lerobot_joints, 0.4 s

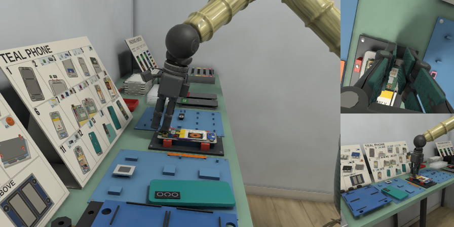R joints 133 2 58 99 -58 -55 58, 659 215 48, 19 7 -98, 35 -94 0, 14. Torso joints 442. Camera 309 859 338, 42 -84 -34, -89 -46 4
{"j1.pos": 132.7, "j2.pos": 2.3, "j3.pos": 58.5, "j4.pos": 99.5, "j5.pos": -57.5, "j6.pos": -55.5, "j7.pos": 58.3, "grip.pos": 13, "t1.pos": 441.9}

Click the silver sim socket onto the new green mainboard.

{"j1.pos": 132.6, "j2.pos": 2.5, "j3.pos": 58.8, "j4.pos": 99.7, "j5.pos": -58.3, "j6.pos": -55.6, "j7.pos": 58.9, "grip.pos": 7, "t1.pos": 441.6}
